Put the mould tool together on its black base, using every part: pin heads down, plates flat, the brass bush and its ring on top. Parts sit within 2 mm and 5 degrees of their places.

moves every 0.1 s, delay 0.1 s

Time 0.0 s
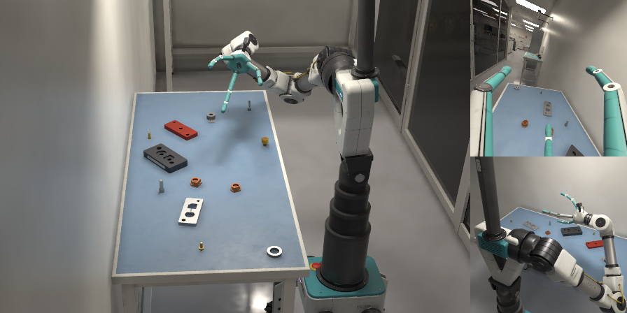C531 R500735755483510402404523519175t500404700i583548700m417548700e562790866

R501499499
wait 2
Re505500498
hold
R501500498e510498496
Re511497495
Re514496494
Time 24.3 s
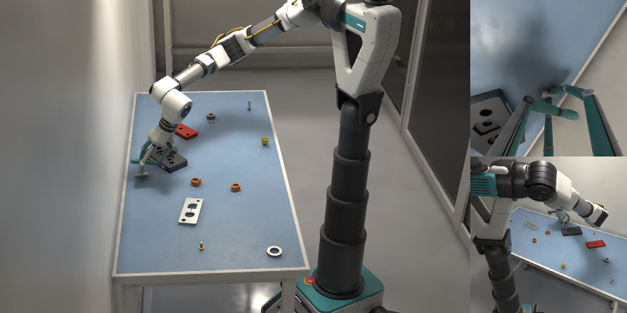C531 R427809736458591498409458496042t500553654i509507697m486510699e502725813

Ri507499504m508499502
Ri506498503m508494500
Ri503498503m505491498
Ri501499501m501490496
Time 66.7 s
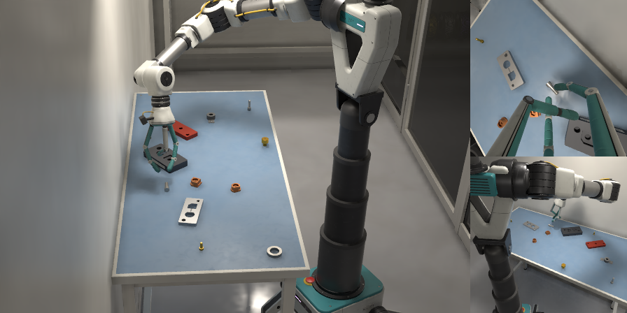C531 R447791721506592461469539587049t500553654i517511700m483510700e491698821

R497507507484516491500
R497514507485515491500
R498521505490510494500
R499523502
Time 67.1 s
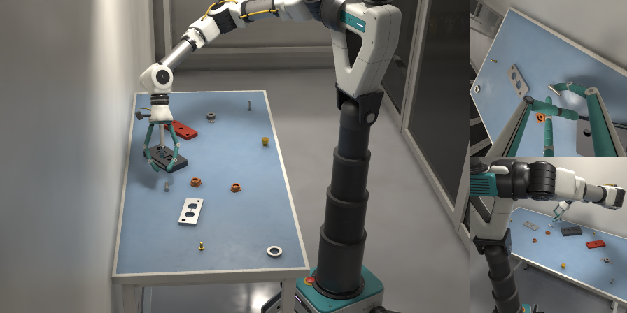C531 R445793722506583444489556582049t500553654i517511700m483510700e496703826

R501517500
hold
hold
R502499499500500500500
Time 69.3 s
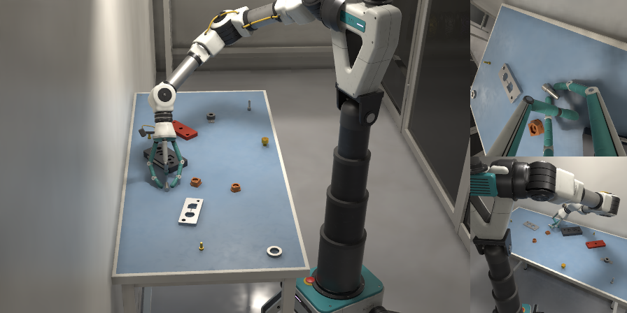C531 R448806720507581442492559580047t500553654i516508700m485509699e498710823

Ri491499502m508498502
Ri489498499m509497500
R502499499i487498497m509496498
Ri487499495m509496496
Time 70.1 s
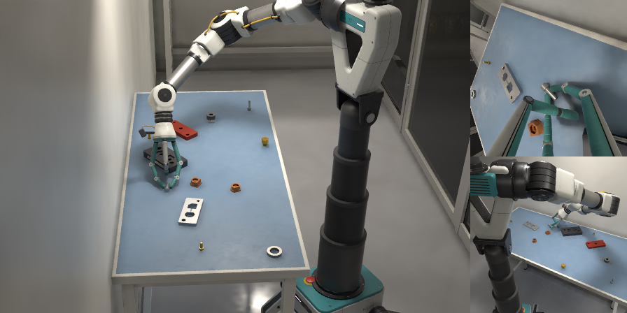C531 R448807719507581442492559580038t500553654i509505701m489504701e498710822

hold
hold
hold
R501497500
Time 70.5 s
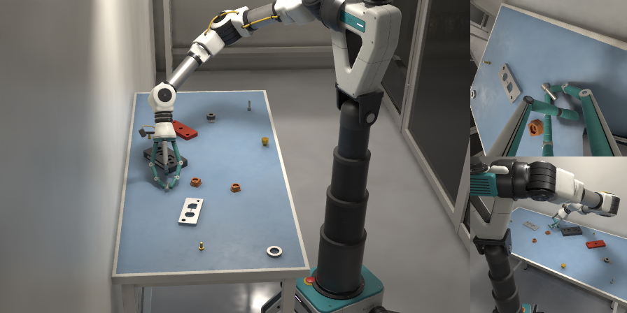C531 R448807719507581442492559580038t500553654i509505701m489504701e498710823

hold
hold
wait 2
R501495499
R501490499
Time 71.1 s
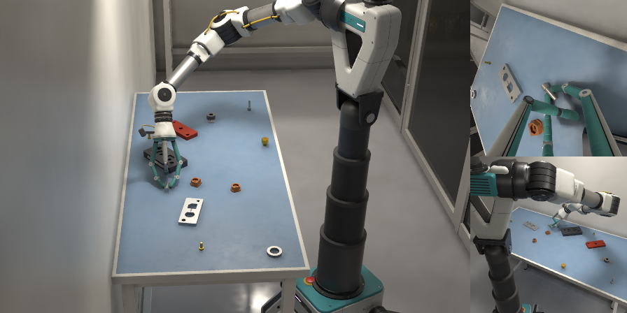C531 R448806720507581442492559580038t500553654i509506701m489504701e498710823

R501484499500500501500
R502480499502500502500
R503477498506498505500
R504476496512496508500
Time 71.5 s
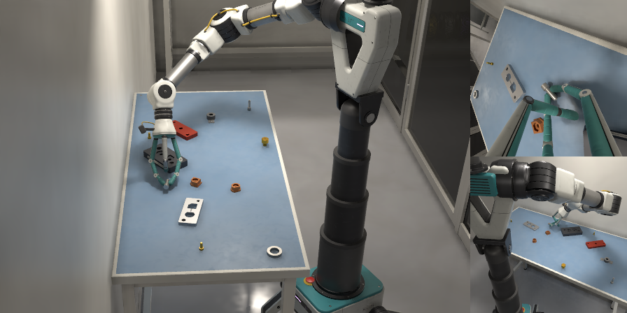C531 R448802720506582442491558581038t500553654i509506701m489504701e497706824

R504479495517495510500e482472490
R503483494519494511500
R503486494520494512500
R503489495521493512500
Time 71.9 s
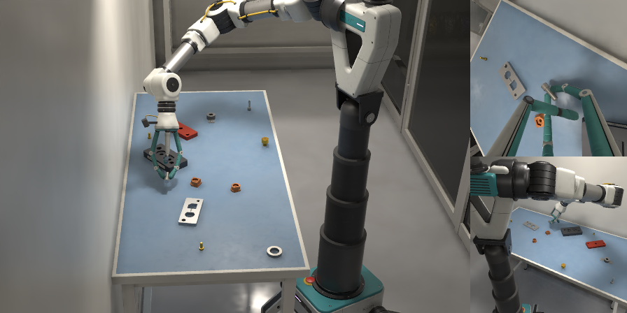C531 R449796719499591458480541589038t500553654i509506701m489504701e491697820

R504490495521493511500
R504492494521493511500
R503493494521493510500
R503494494522493510500
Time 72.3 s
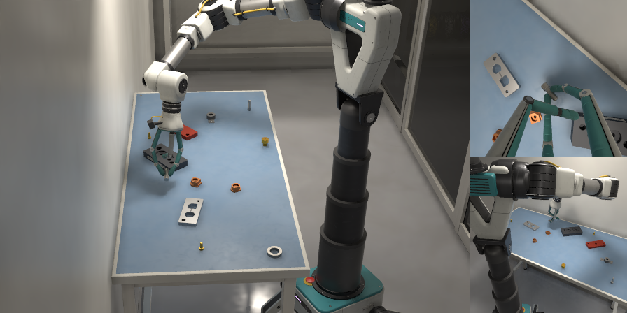C531 R449794719489597480469516594038t500553654i509506701m489504701e485693811

R503494494522494509500
R504495494522494509500
R504496494522494509500
R504496494523493509500
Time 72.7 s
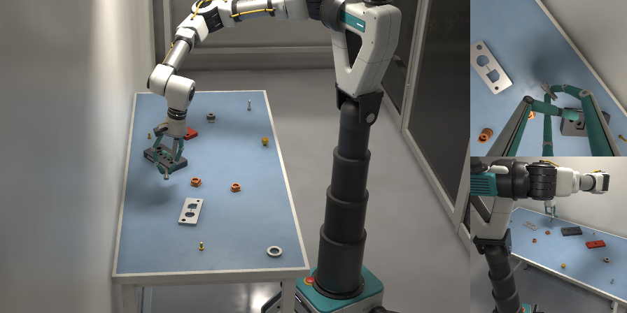C531 R449793719479598502461489592038t500553654i509506701m489504701e480691797

R504498494523493508500
R503499494523493507500
R503500495523494506500
R504500495523494506500
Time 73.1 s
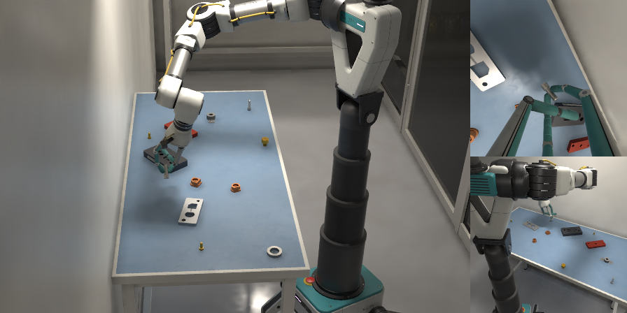C531 R449793718469592525456463582038t500553654i509506700m489503701e478691779

R504501495523494506500
R504502494523494506500
R503504495523495505500
R504506495523495505500
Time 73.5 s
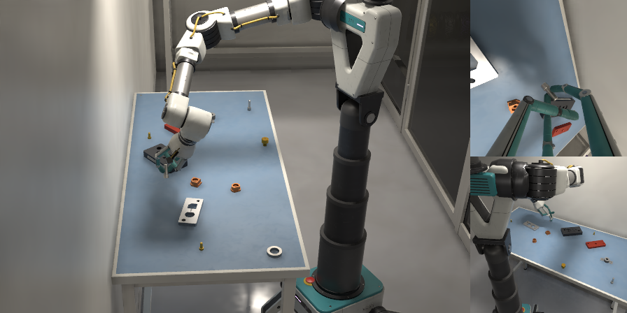C531 R449793718461580546454440566038t500553654i509506700m489503701e480693762

R504508496524495504500
R504511495523496504500
R503516496519497503500
R503520497513498503500
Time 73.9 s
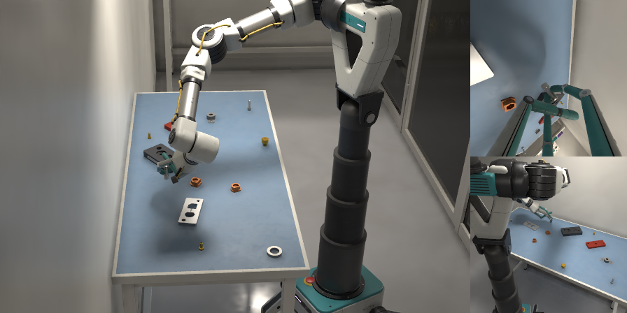C531 R449795718455563563455423545038t500553654i509506700m489503701e487700744

R502521499507498502500
R502518500503499501500
R501511500
hold
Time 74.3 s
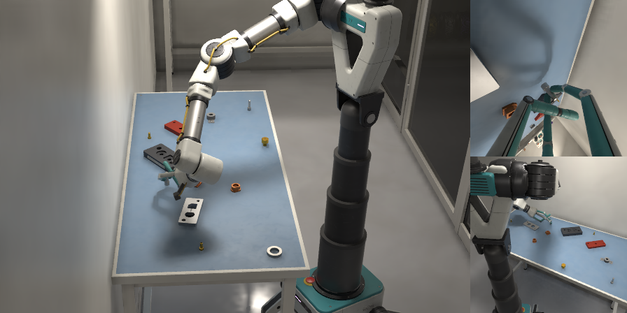C531 R449802718453556568455419537038t500553654i509506700m489503701e491705739

hold
R501499500
hold
hold
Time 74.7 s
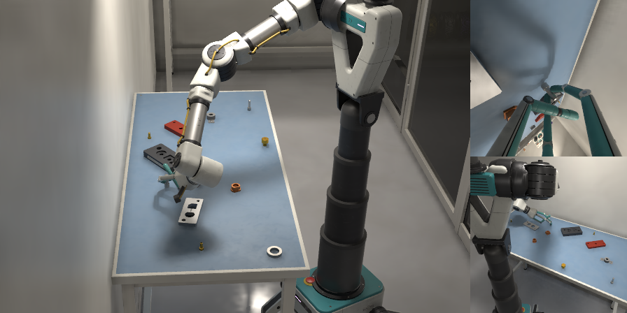C531 R449803718453557568455419537038t500553654i509506700m489503701e491705739

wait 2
R501499499500500499500
R501500499500500498500
R501501499499500497500
R501502500
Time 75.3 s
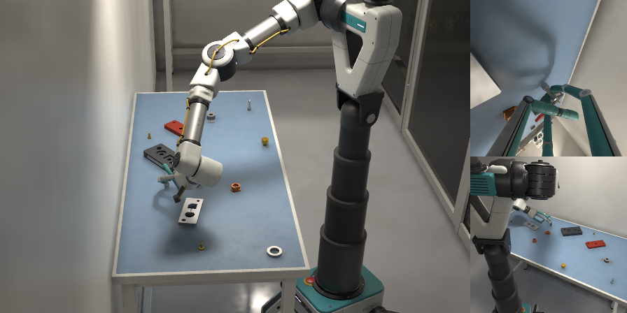C531 R449803718454557568454419537038t500553654i509506700m489503701e491705739

R501502500
R501502500500500499500
R502502500
hold
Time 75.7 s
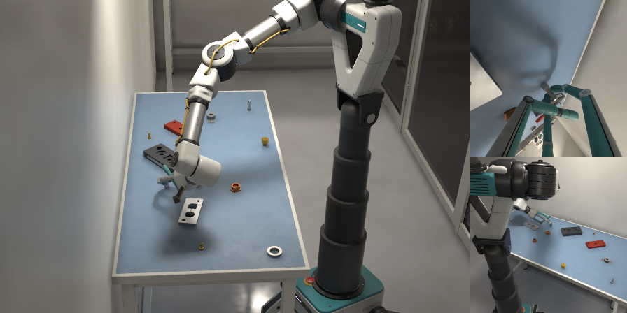C531 R449804718455559567453421538038t500553654i509506700m489503701e492706739

R502501500
hold
hold
hold
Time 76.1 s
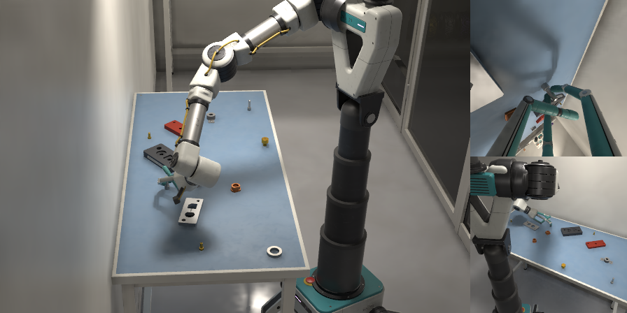C531 R449805718455559567452421538038t500553654i508506700m488504701e492706739

Ri509505499m491505500
Ri507504498m492504499
Ri507503498m492504499
Ri507503500m495504499
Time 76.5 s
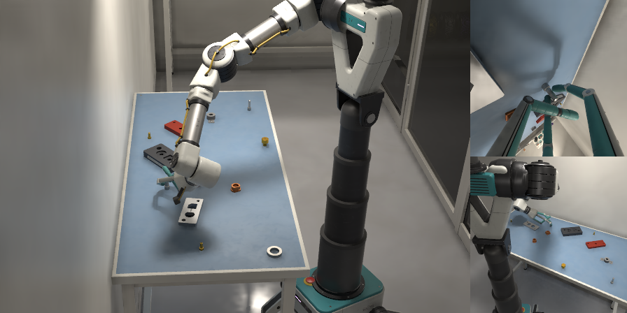C531 R449805718455559567452421538049t500553654i515510698m481508700e492706739

Ri505502501m499503500
Ri502501501m501502500
hold
hold
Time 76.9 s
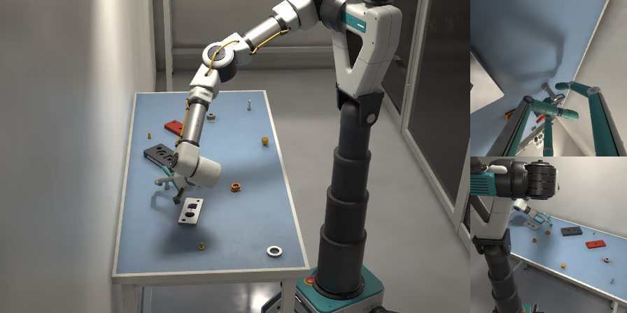C531 R449805718455559567452421538053t500553654i519512699m480511700e492706739

hold
R505491493
R509484487498500499500
R511477485493500495500
R509475489487500491500
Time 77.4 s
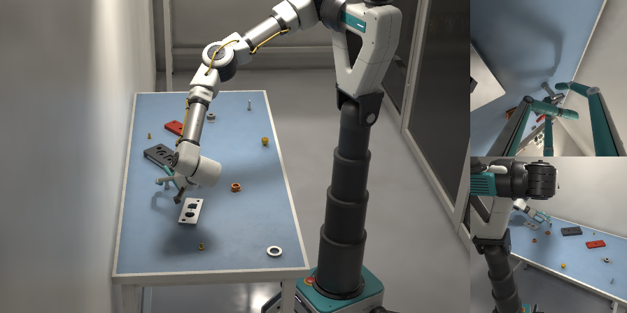C531 R451802715456560567452421539053t500553654i519512699m480511700e490704739

R505475496482500488500
R501476500480500487500
R499477503479500486500
R499477503480501487500
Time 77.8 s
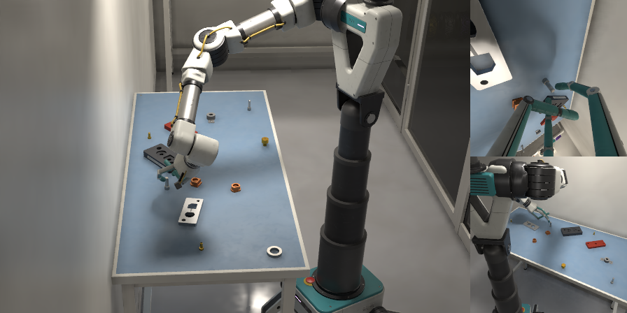C531 R452796713464577553442437552053t500553654i519512699m480511700e482695755

R499475502482501488500
R500475501486500491500
R500481500491500494500
R501489500
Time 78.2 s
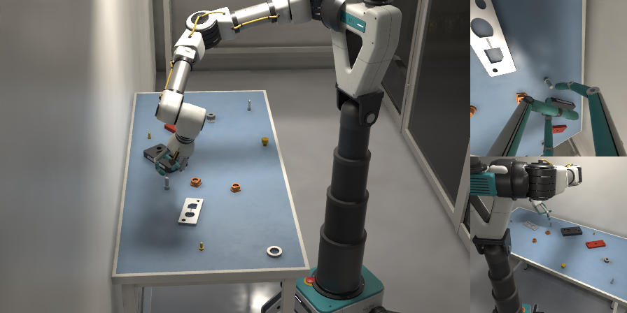C531 R452789713475590536435457563053t500553654i519512699m480511700e478689770

hold
hold
hold
hold
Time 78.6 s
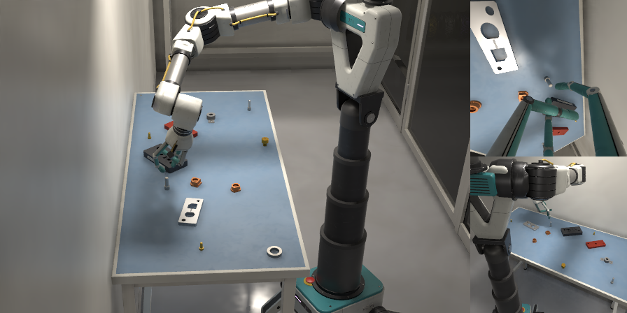C531 R453788713477591534435460564053t500553654i519512699m480511700e478689770

hold
hold
R502500500
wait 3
R500498503494500496500t500472526i494496500m507497499
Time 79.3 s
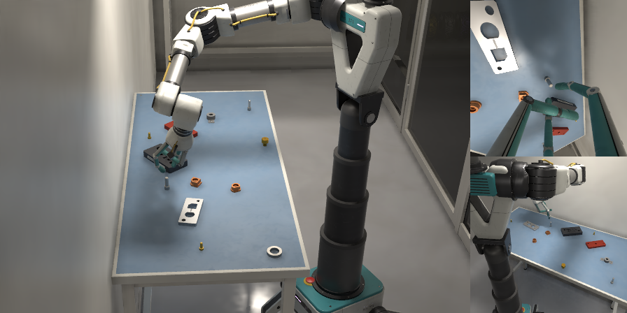C531 R453788713477591534435460564053t500553654i519512699m480511700e478689770

R498497507489500493500t500429544i499499500m502500499
R496497511484500490500t500442534i503501500m498502500
R496498512483500489500t500458515
R496500512483500488500
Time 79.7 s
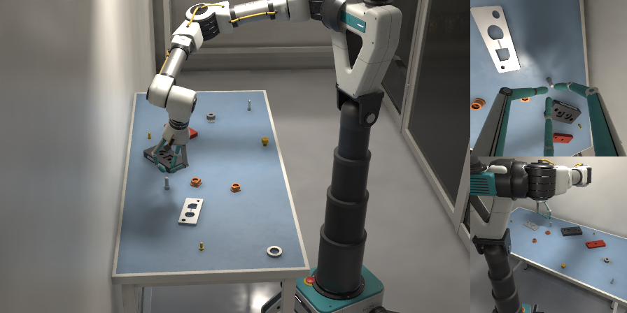C531 R452788714486597520432476569027t500485698i520511699m481512699e478689783

R495502512483500489500m499500500
R494505515485500491500
R493508517488500493500
R494511517492500495500
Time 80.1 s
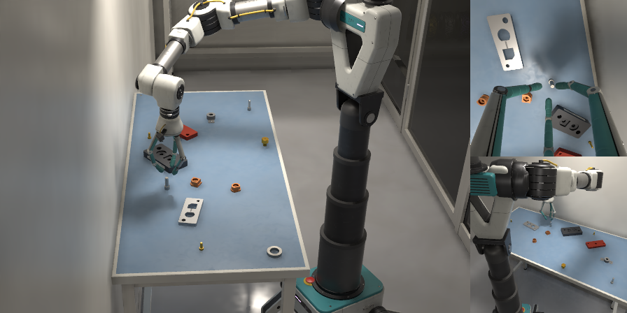C531 R451790718498600503430496571034t500477699i521512699m480512700e480691796

R495512514
R498509508
hold
R501501501
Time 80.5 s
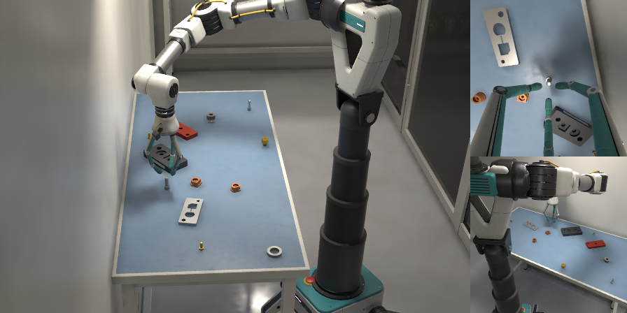C531 R449793722500600500430501571034t500477699i521512699m480512700e482693800

hold
hold
hold
R500502495t500505500i496498500m504498500
R499506492
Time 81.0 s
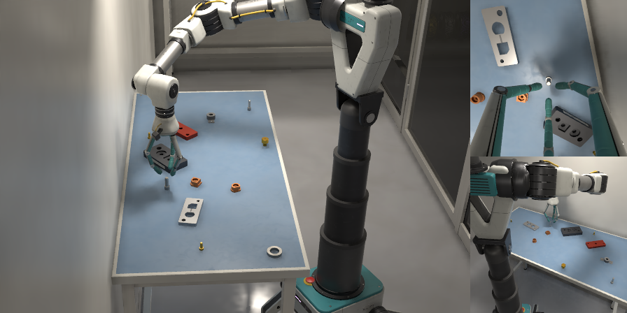C531 R449794722500600500430500571034t500477699i520512699m480512700e482693800

R499512491t500500501i499500500m501500500
R500516493t500505499i493496498m507496498
R501516496t500501500i499499500m501499500
R501513498t500504499i496498499m504497499
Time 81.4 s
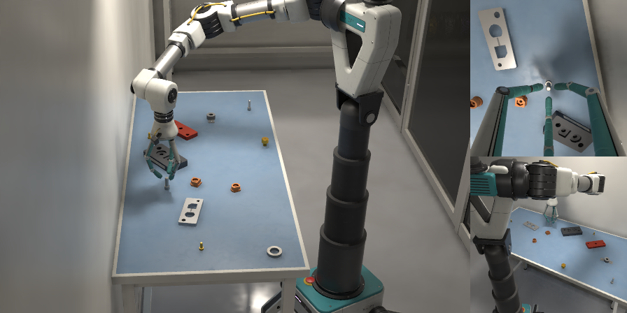C531 R448799719501600500430501571019t500483699i514508698m487508699e482696796

R501508499t500498500i502501501m497501501
hold
hold
hold
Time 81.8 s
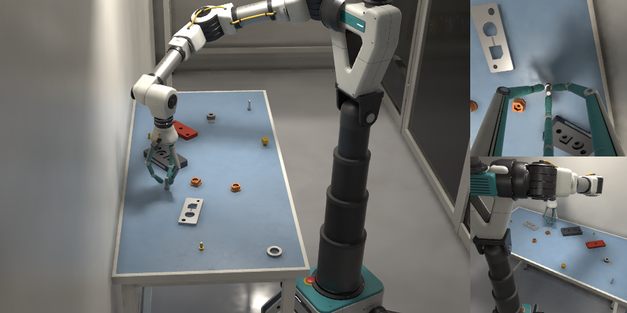C531 R448801719500600500430500571024t500481699i515509699m484509699e482697796

hold
Rt500504500i496498500m504498500
hold
Rt500504500i496498500m504498500
Rt500504500i496498500m504498500
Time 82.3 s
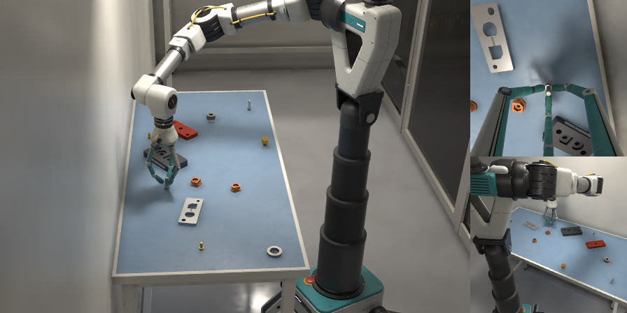C531 R448801719500600500430500571015t500486699i512507699m488507699e482697796

Rt500504500i496498500m504498500
Rt500504500i496498500m504498500
Rt500499500i500499500m501500500
Rt500503499i495496498m506497498
Rt500506498i491495496m509494496
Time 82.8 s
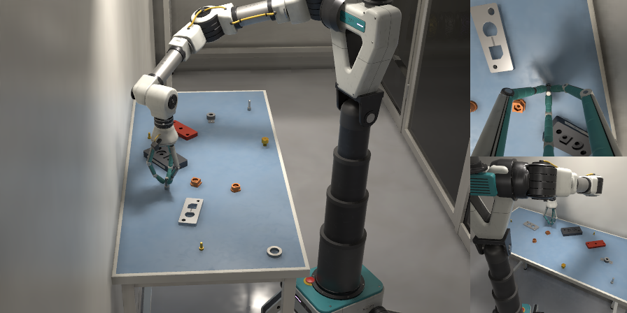C531 R448801719500600500430500571010t500488699i510505700m490506700e482697796

hold
Rt500507498
hold
hold
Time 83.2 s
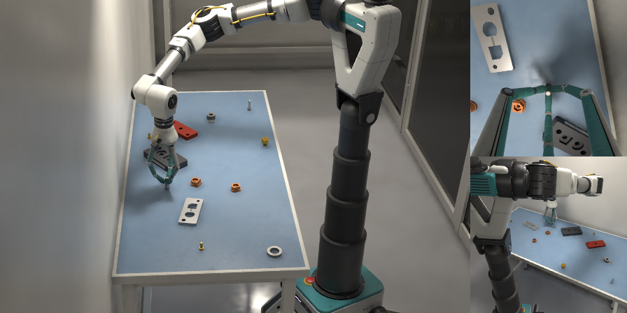C531 R448801719500600500430500571008t500489699i508505699m491505699e482697796

hold
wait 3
R502488501500500502500
R502479503499500503500
R500469513497500508500
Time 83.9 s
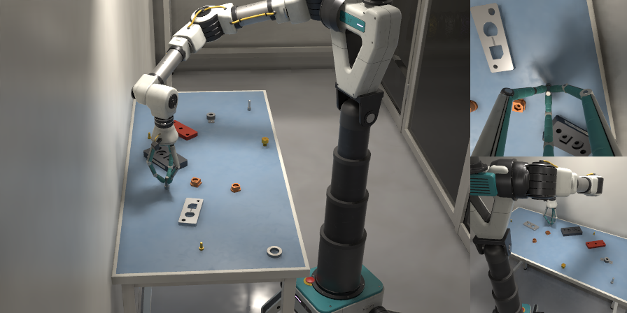C531 R448799719499600499430500571008t500489699i508505699m491505699e482696797

R499465525496500512500
R497467539495500516500
R497473549495500518500
R495481556496501519500
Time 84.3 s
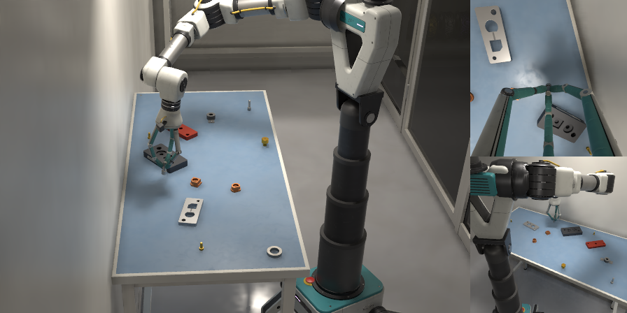C531 R446789730482598494431492572008t500489699i508505699m491505699e485689814

R493486559498501517500
R491492561501501508500
R488496560505500497500
R486500559506500487500
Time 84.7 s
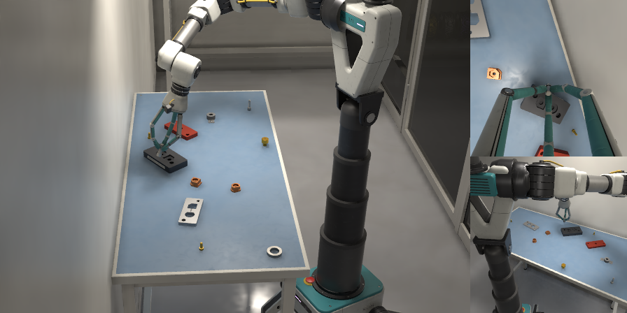C531 R442785750471595494433484572008t500489699i508505699m491505699e494684832

R485504557506500482500e507494511
R486509553504500481500e503497505
R488513546503500482500
R491516534502500486500
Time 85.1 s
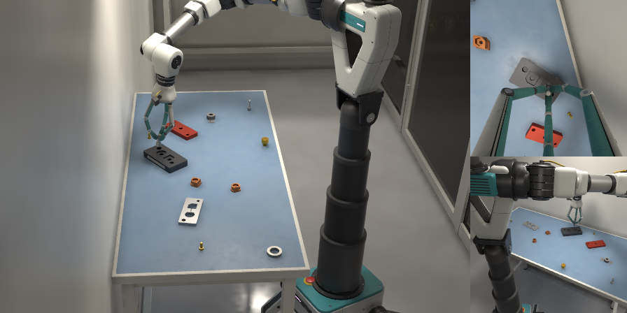C531 R438789769491600499430494571008t500489699i508505699m491505699e496682834

R495516522501500491500
R499511511500500495500
hold
hold
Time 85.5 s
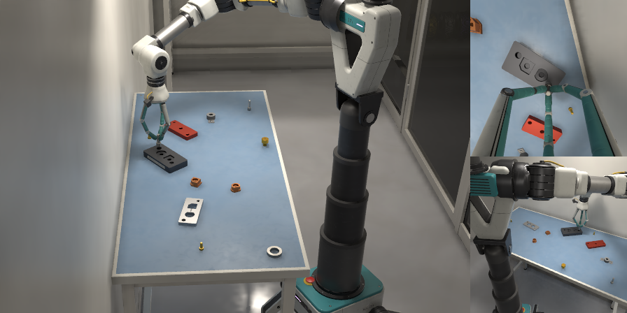C531 R437793775500600500430500571008t500489699i508505699m491505699e495684833

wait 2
R501500499
R501501499
R501503499
R501503499
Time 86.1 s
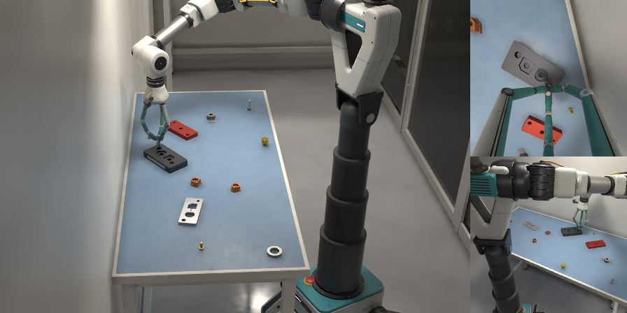C531 R437794775500600500430500571008t500489699i508505699m491505699e495685833

R502504499
R502503499
R502503499
hold
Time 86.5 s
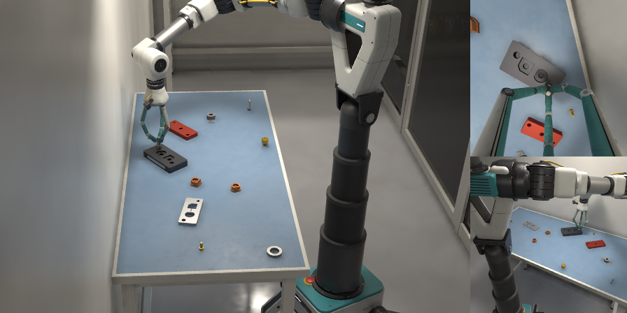C531 R437796775500600500430500571008t500489699i508505699m491505699e495686832

R502502499
R502502499
R501503499
R501503500
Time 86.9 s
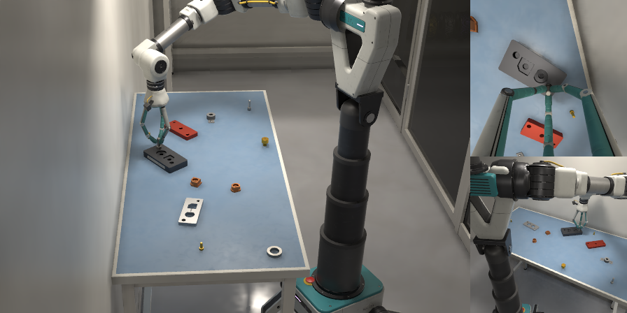C531 R437797775500600500430500571008t500489699i508505699m491505699e494686832

R501504500
R502504500
R502504499
hold
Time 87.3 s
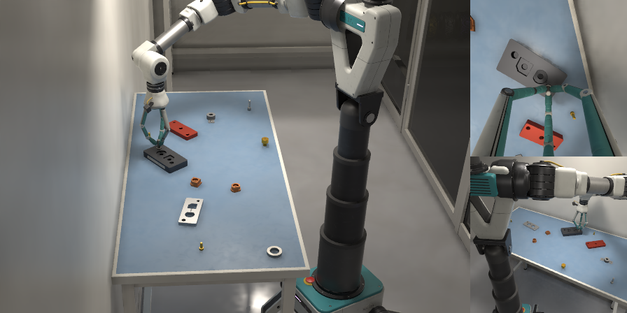C531 R437799775500600500430500571008t500489699i508505699m491505699e494687831

hold
Ri493495498
hold
hold
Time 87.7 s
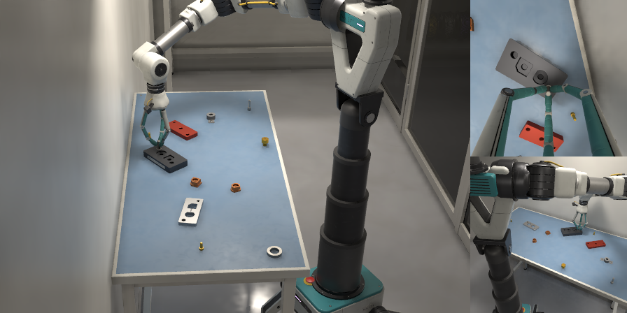C531 R437799775500600500430500571008t500489699i508505700m491505700e494687831

Rt500503499i497497499m504497499
Rt500499500i500500499m501500500
Ri501501500m499500500
Rt500498500i501501500m499501500
Rt500498500i502501500m498501500
Rt500497500i503501500m498501500
Rt500496500i505503500m496502500
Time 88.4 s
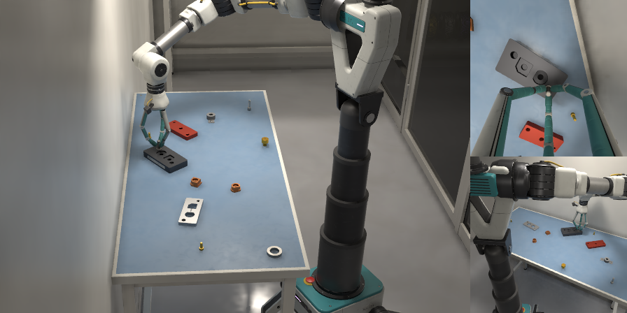C531 R437799774500600500430500571013t500487699i510507699m488507700e494687831

hold
R501498500t500498500
Ri501500500
R501497500t500499500
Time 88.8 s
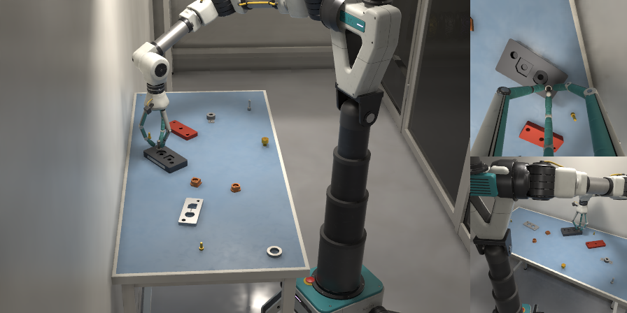C531 R437799775500600500430500571022t500483699i515509699m485509700e494687831

hold
R502491499
R502482499
R500471504501500502500
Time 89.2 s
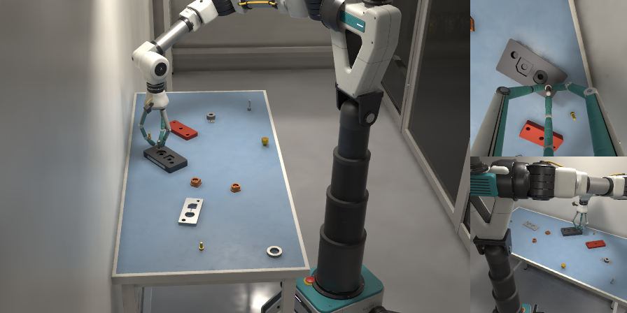C531 R437797775500600500430500571022t500482699i515509699m485509700e495686832

R498463513501500505500
R494464528501500508500
R490471542501500511500
R485486553501500509500
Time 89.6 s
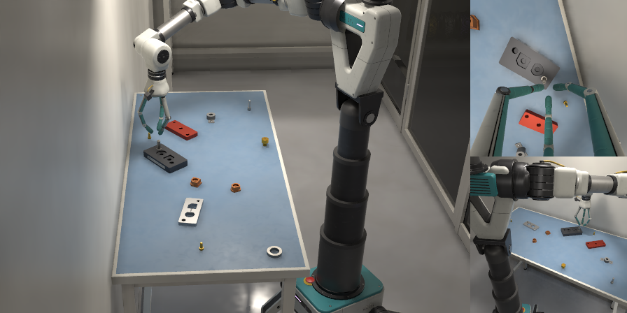C531 R434786782492600501430494571022t500482699i515509699m485509700e500681840

R482501557501500502500
R481515553500500496500
R484527543500500492500
R489532530499500492500
